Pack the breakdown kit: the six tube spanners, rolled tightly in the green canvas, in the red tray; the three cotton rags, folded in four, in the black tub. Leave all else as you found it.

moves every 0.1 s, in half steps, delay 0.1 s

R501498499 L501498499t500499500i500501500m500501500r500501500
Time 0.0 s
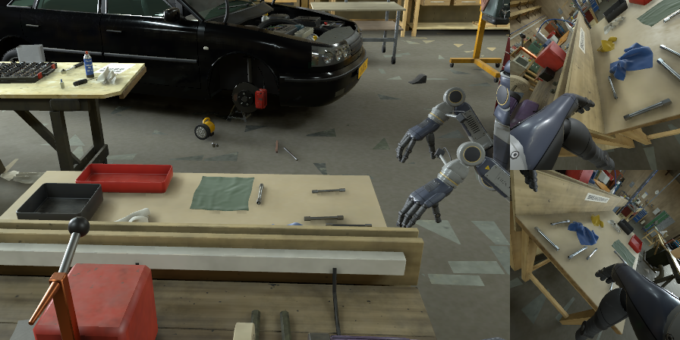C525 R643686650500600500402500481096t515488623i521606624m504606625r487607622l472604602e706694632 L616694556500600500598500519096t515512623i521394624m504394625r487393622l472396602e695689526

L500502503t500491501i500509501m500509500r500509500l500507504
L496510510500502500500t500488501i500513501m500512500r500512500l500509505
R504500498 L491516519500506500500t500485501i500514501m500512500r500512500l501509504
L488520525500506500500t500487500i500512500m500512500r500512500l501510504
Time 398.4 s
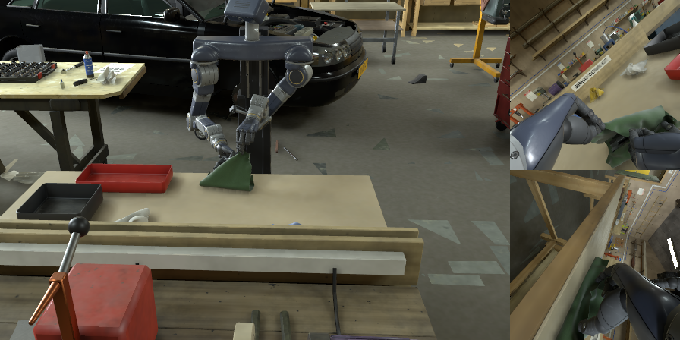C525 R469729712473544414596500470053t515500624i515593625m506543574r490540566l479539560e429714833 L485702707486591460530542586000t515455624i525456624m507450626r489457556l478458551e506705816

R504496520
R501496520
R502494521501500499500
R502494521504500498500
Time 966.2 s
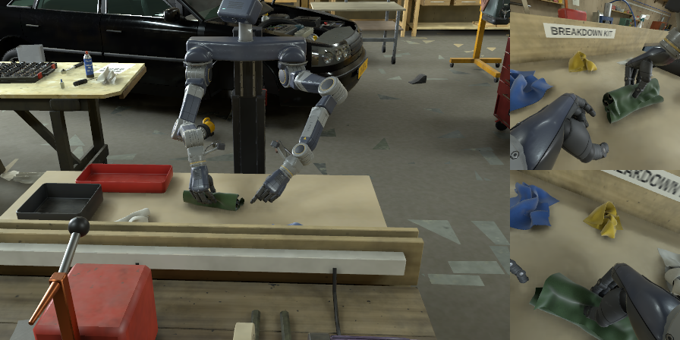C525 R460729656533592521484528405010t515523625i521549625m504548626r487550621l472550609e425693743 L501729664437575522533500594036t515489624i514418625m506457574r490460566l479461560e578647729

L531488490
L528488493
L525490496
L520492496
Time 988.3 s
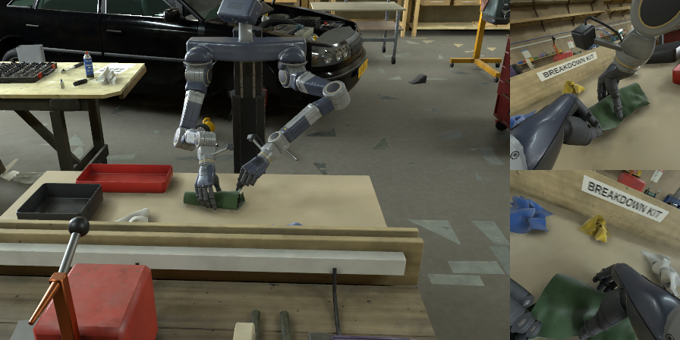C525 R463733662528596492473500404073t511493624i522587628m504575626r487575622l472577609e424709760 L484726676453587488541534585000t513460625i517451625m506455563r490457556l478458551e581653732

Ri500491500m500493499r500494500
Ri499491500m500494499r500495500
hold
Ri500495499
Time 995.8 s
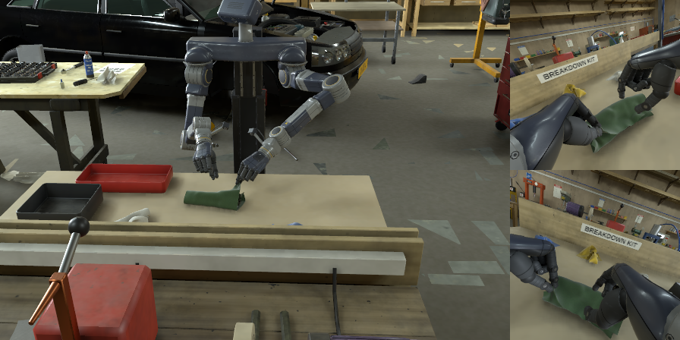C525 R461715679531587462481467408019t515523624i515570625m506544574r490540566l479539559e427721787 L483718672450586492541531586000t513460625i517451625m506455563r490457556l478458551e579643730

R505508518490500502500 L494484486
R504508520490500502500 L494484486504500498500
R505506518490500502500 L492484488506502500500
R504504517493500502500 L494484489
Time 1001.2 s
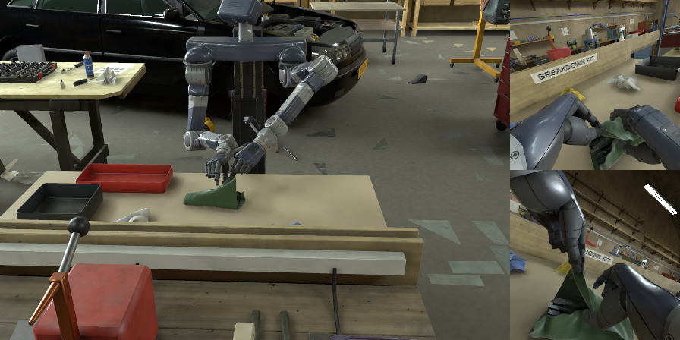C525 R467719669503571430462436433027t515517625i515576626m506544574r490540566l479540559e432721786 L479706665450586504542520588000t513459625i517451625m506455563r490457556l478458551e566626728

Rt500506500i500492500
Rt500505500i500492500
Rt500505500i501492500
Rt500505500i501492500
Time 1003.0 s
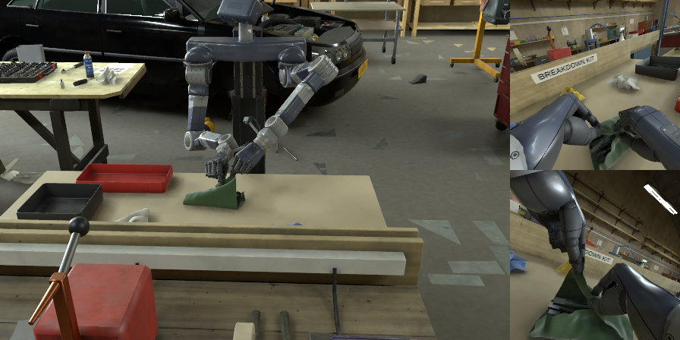C525 R467719669504571430462436433000t514539625i517551625m506544573r490540565l479540558e432721786 L479706665450586504542520588000t513459625i517451625m506455563r490457556l478458551e566626728

Rm500500497r500500497l500500498
Rm500500497r500500497l500500498
Rt511540476m500500497r500500497l500501498
Rt511539477m500500497r500500497l501501498
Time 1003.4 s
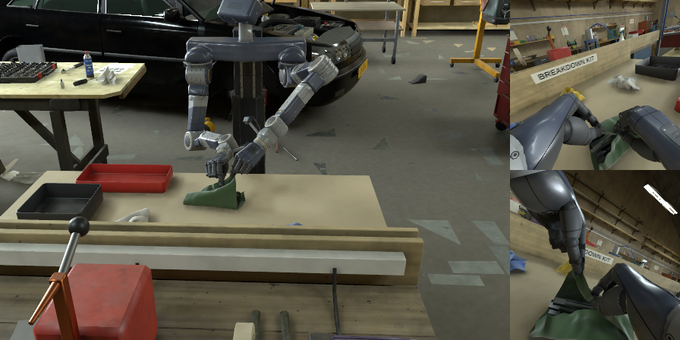C525 R467719669504571430462436433000t509543623i518549625m506544569r490540561l479540555e432721786 L479706665450586504542520588000t513459625i517451625m506455563r490457556l478458551e566626728

Rm500500497r500500497l500501498
Rm500500497r500501497l500501498
Rm500500497l500500498
Rm500500497l500501498
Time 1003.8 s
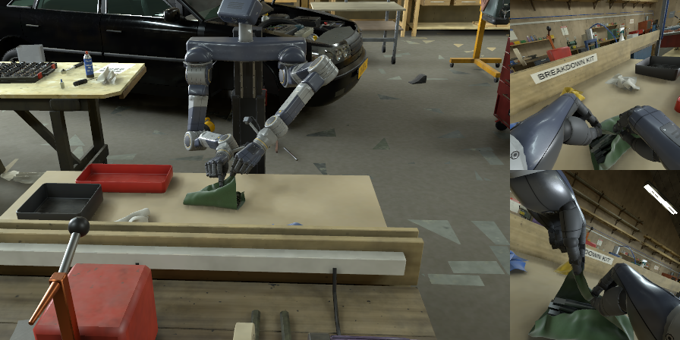C525 R467719669504571430462436433000t509543623i518549625m506544565r491541557l479541552e432721786 L479706665450586504542520588000t513459625i517451625m506455563r490457556l478458551e566626728

Rm500501498r499501499
hold
Rr499502499
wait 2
Lt506466483i506530482m500500501r500500501l500500501
Ri508463474 Lt504483492i503514493m500501505r500502503l500500503
L501496501t503504498i499491500m500501509r500502506l500501505
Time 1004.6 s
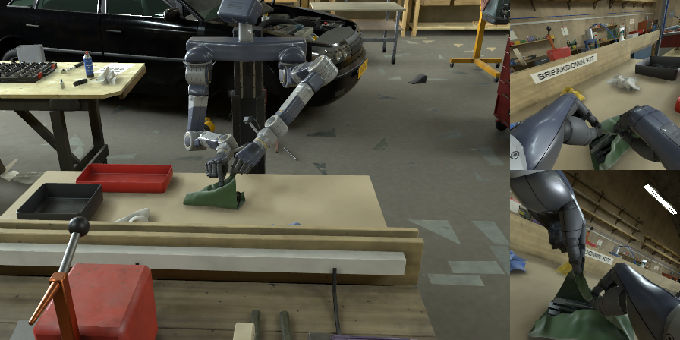C525 R467719669504571430462436433000t509543623i518549625m506545563r490543556l478542551e432721786 L479706665450586504542520588000t513459625i517450625m506455563r490457556l478458551e566626728

Lt502511499i498486500m500499508r500502508l501502504
L503496503t503512500i498484501m500500506l501501503
Ri508464475 L502498504499500501500m500500502r500500504l500500502
Rt514524485i504483487 Lt500503500i499497500m500501501l500500502
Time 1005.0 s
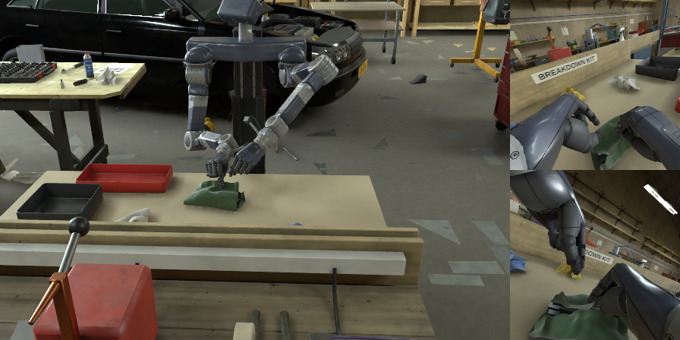C525 R467719669504571430462436433000t510561616i522523610m506547562r490543556l478542551e432721786 L479706665450586504542521588009t515470624i515436625m506456573r490460564l478460556e567626728

Rt508516490i501496498 Lm500501501
Li500501500r500500501
Rt508517490i502492494 Ll500500501
Ri502491492
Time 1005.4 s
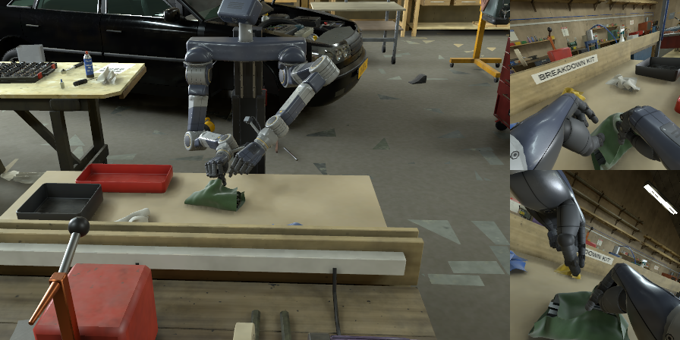C525 R467719669504571430462436433000t512561615i522526613m506547563r490543556l478542551e432721786 L479706665449586504542521588010t515471624i515435625m507457574r490460566l478460558e567627728

Rt507518489i502490492 Lt500499501
L502496504t500504501i500495500l501501501
Ri502492493m501498500 L506496508
Ri502490492 L510494512501500499500t500504500
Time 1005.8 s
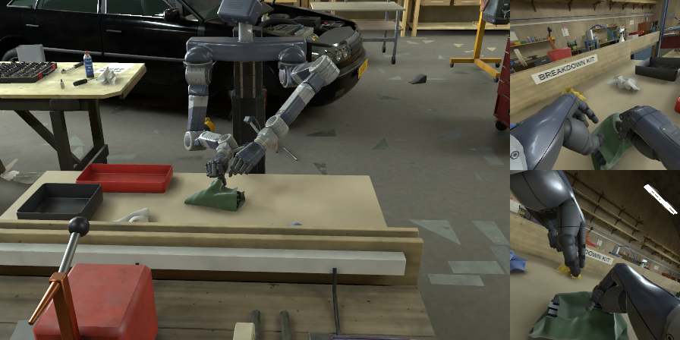C525 R467719669504571430462436433000t512561616i522525613m505548563r490543556l478542551e432721786 L479706666449586504542521588013t515473625i515433625m507457574r490460566l478460559e568626729

L513492518
Ri502492493 L515492519503500497500
Ri502490492 L515492519
L513492518
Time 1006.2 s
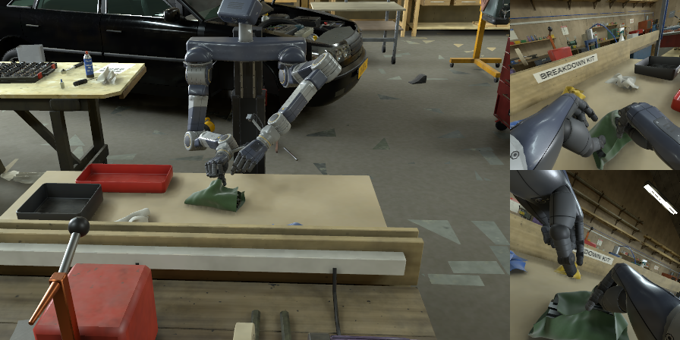C525 R467719669504571430462436433000t512562616i522524612m506548564r490543556l478542551e432721786 L482704669451587505542519589017t515476625i515431625m507457574r490460566l479461559e570622731

Ri502492493 L513492515503500500500
Ri502490492 L511494515
L509496511501500499500
Ri502492493 L505496507
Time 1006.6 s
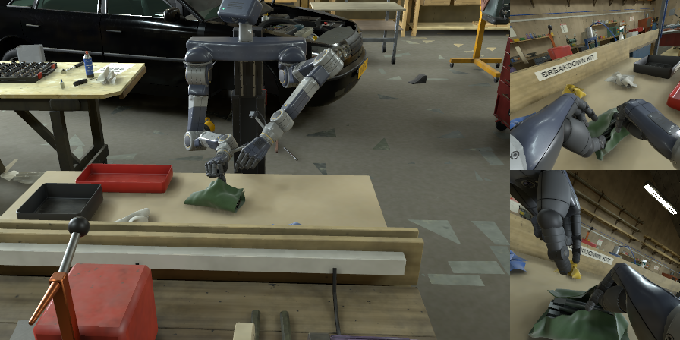C525 R467719669504571430462436433000t512562616i522525612m506548564r490543556l478542551e432721786 L485703672451587506542518589017t515476625i515431625m507457574r490460566l479461559e572620732

Ri502490491
Ri502491492
Rt506518489i501493495
hold
R497496500501500499500t506516490i501494495 L499500501
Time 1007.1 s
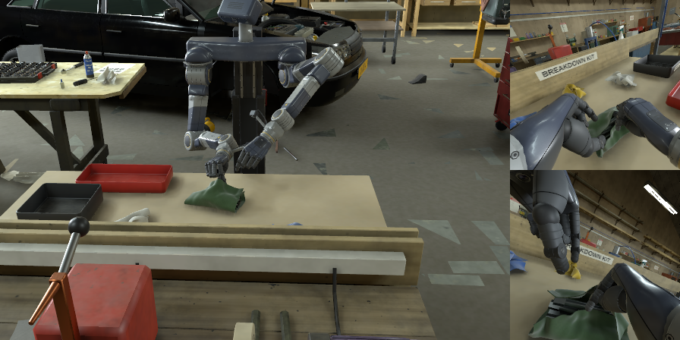C525 R467719669504571430462436433000t512562616i522526613m506548564r490543556l478542551e432721786 L486703672451587506543517589017t515476625i515431625m507457574r490460566l479461559e572620733

R493492496507496495500t506515491m501498500 L497502503501500499500
R490486491511492494500t506514492i501494495 L497506503504500498500
R488480486514488491500i501496498 L496508502504498498500
R485478484515488489500t506513493i501497499 L496510502504500498500
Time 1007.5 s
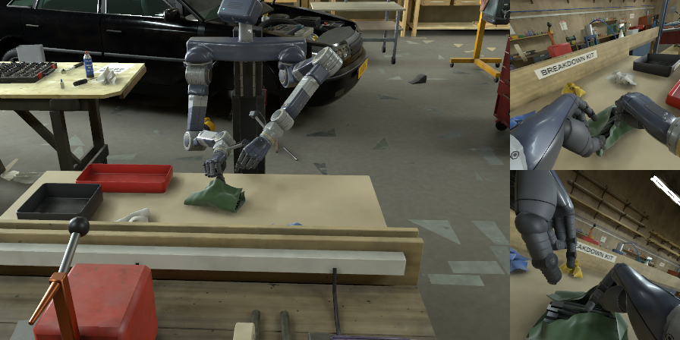C525 R465717667510576436463443427000t512561616i522525613m506549564r490543556l478542551e431721783 L485704672452587508542515589017t515476625i515431625m507457574r490460566l479461559e570619732

R487476485517488488500i501495497e477486463 L496510502504500498500
R487478485517488488500i502492493 L497510503506500497500
R485480484518486489500 L496510502506500497500
R487480482518486489500i501493495 L494510500504500498500
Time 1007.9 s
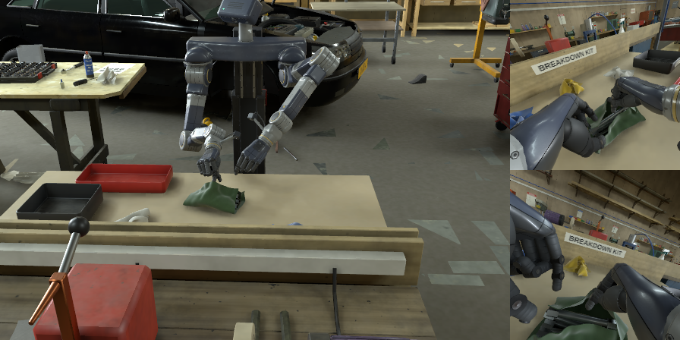C525 R463713663523582447466456417000t511561617i522524611m506549564r490543556l478542551e426717775 L484707673454588512543511590017t515476625i515431625m507457574r490460566l479461559e566619731

R488482481518486489500i500498499 L494512500506500497500
R488486481519486491500 L493514502504500496500
R486488479519484491500t504483508i495524512m500497500 L492514500504500496500
R488488478519484491500t502482507i496526513m500496503r500499504l501498503 L490516499504500496500
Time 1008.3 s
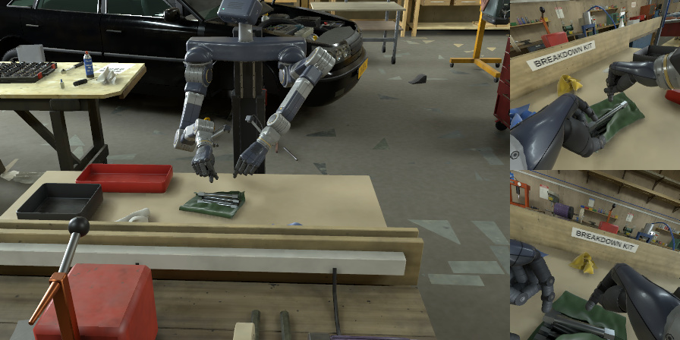C525 R460710659534586463474471408000t511559618i521527614m506548564r490543556l478542551e421712766 L483710672456588515543506590017t515476625i515431625m507457574r490460566l479461559e562619729

R488490478519484491500i497525512m500496506r500498506l501498505 L489516498504500496500
R488490478518484492500t504486503m500497508r500498507l501498506 L489516498504500496500
R489492479518486492500i500514505m500499506r500499505l500499505 L490516499503498494500
R494492483514488494500m500500504r500500503 L492512500503498494500
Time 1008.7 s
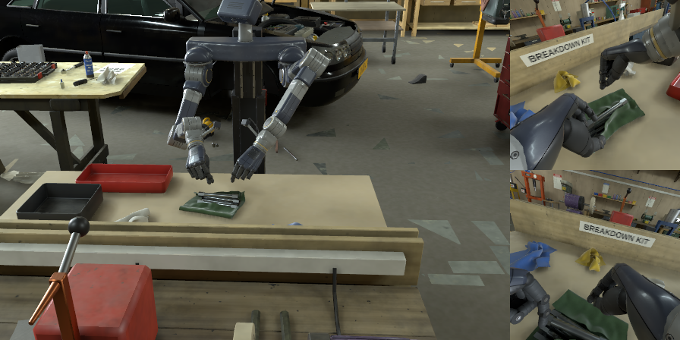C525 R458708654543588480483486402000t508547621i519544623m506544572r490540564l479539557e417704756 L481714671459590517543502590017t515476625i515431625m507457574r490460566l479461559e555619728

R495494490510492495500t504497501i501505502m500500501 L494506500503500497500
R497494494506496497500t504498501i501505502m500499499r500500499l500500499 L497504500
Ri501505502m500499498r500500498
Rt503498501m500500498l501500498
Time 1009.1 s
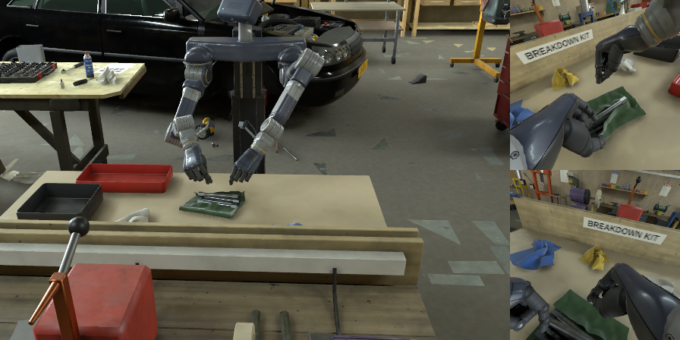C525 R458708652546588486487491401000t509547621i520544623m506544572r490540564l478539558e416701753 L480716671460590519543500590017t515476625i515431625m507457574r490460566l479461559e553619727

R500500503m500500498r500501498
Ri501506502
hold
Rl500501499
Ri501505502
Rt502497501
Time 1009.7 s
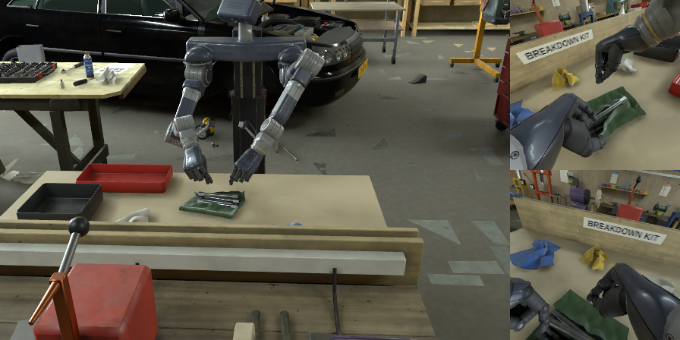C525 R458708653546588486487491401000t509547621i520544623m506544570r490541562l479540556e416701753 L480716671460590519543500590017t515476625i515431625m507457574r490460566l479461559e553619727

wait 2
Rt502498500i501503501m501500499
Rr500500499
L502498504
R499498507t502499501m500500499l500500499 L500498508 B502500500
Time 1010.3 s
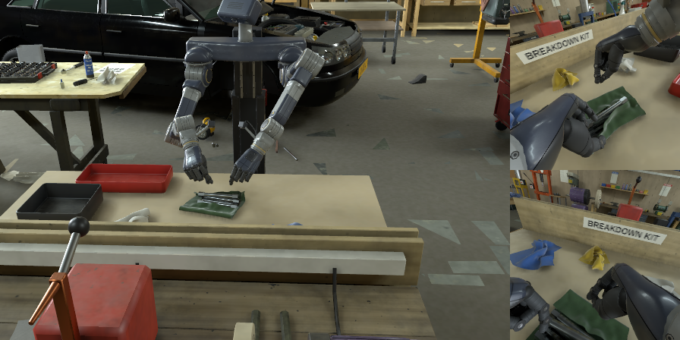C525 R458708653546588486487491401000t510546620i522548625m507544569r490541561l479540556e416701753 L480716671460590519543500590017t515476625i515431625m507457574r490460566l479461559e553619727

R498498514 L498498511 B505501500
R496500519 L496500516 B507503500
R498500520 L497500521 B510503500
R498498526 L497500527 B512503500
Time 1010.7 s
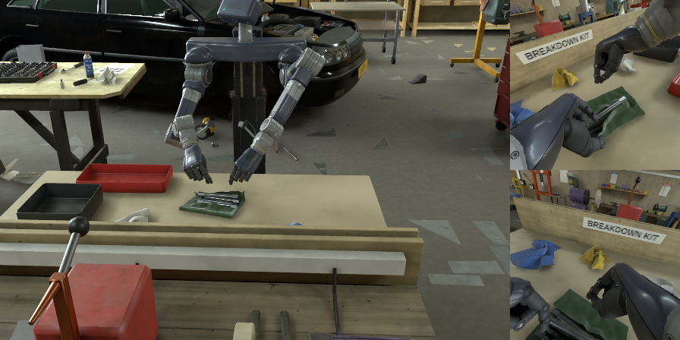C525 R457708653546588486487491401000t510546621i522548625m507544568r490541561l478540555e416703752 L480716672460590519543500590017t515476625i515431625m507457574r490460566l479461559e554618725

R495498528 L495500528 B513504500
R493500529 L495498528 B513504500
R495498528t502500501i499500500 L495496528 B513504500
R497498524 L495498526 B511503500
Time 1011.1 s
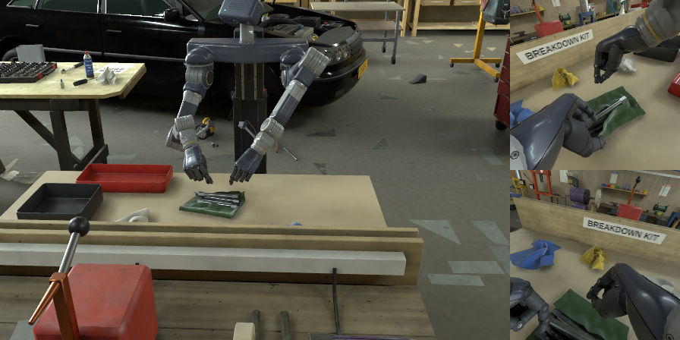C525 R458708653546588486487491401000t510546621i522548625m507544568r490541561l478540555e417706751 L480715671460590518542500591017t515476625i515431625m507457574r490460566l479461559e557616720

R496498519 L495500520 B508502500
R498498514 L498498514 B506502500
hold
L502498504
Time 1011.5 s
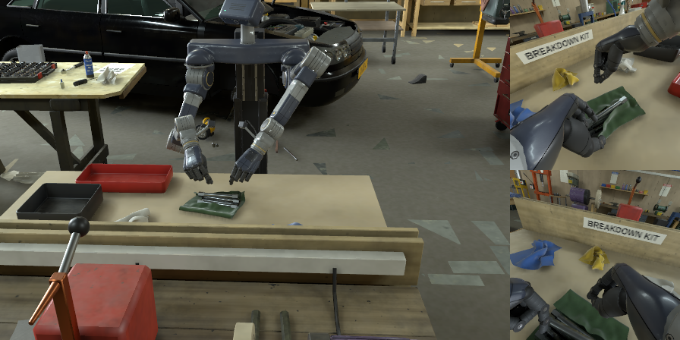C525 R458708653546588486487491401000t510546621i521549625m507544568r490541561l478540555e418707750 L480715671460590519543500590017t515476625i515431625m507457574r490460566l479461559e558616717

R500498503
hold
hold
hold
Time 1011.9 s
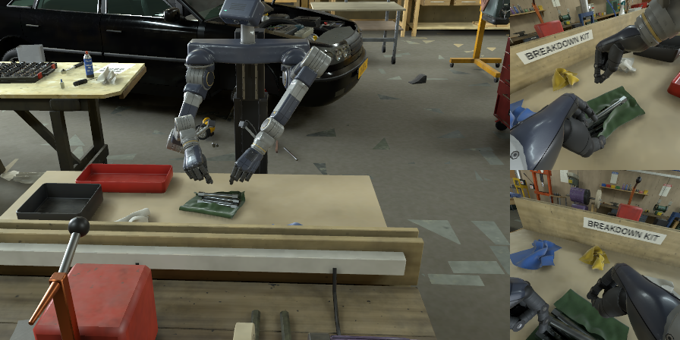C525 R457708653546588486487491401000t510546621i521549625m507544568r490541561l478540555e418707750 L480715672460590519543500590017t515476625i515431625m507457574r490460566l479461559e558616717

R501500501
hold
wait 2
Lt500502500i500496501m500500502
Lt500512502i500486502m499498517r500501509l500500502
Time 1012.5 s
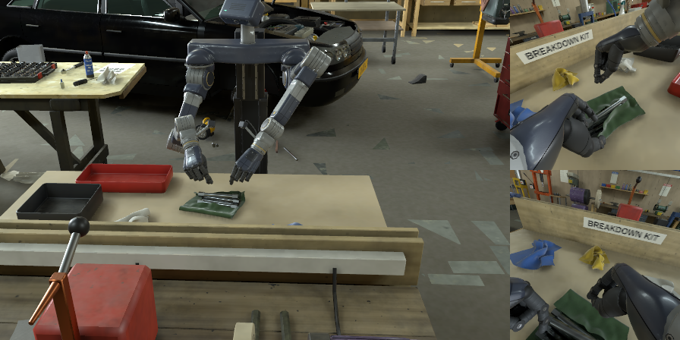C525 R458708653546588486487491401000t510546621i521549625m507544568r490541561l478540555e418707750 L480715672460590519543500590017t515476625i515430626m507457575r490460566l479461559e558616717

Lt500525501i501474501m497479540r499493535l502503519
Lt500531499i503474499m496455546r495461553l498483543
Lt501524496i506479496m497446531r498442543l493448543
Ri501500500 Lm500458510r499449519l491440523
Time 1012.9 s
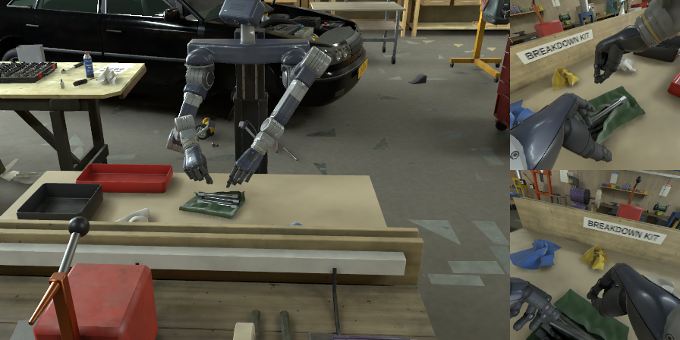C525 R458708653546588486487491401000t510546621i521549625m507544568r490541561l478540555e418707750 L480716672460590519543500590085t515508624i518400626m502416625r487426621l476443604e558616717

Lt500504499m502478500r501472502l495455499
Lr500485498l499480493
Ll501491496
Rt501499500 Lm500499500
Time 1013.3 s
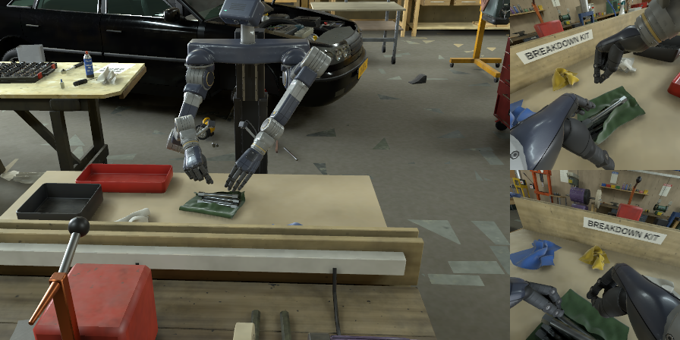C525 R458708653546588486487491401000t510546621i522549625m507544568r490541561l478540555e418707750 L480715672460590519543500590096t515512623i521398626m504394625r487395622l472397603e558616717

Rt500494501i499509502m500499505r500500501
Rt499477504i500526504m499503526r500497516l502496505
Rt497457503i501546501m498525548r499510545l502498529
Rt502454501i502547497m497551549r497541558l498521550
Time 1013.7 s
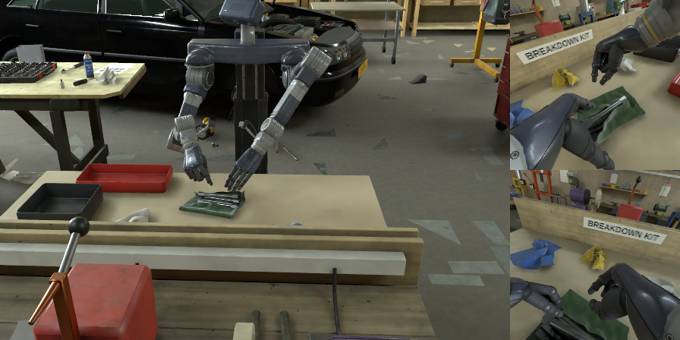C525 R458708653546588486487491401022t509524625i522575629m505547597r490538581l481535565e418707750 L480715672460590519543500590096t515512623i521398626m504394625r487393622l473397603e558616717

Rt504465498m499558528r497562541l492559542 Ll499498499
Ri500513496r499553515l491564517
Rt503491498m500518500r500528500l496538499
Ri499503499r500512498l500513495
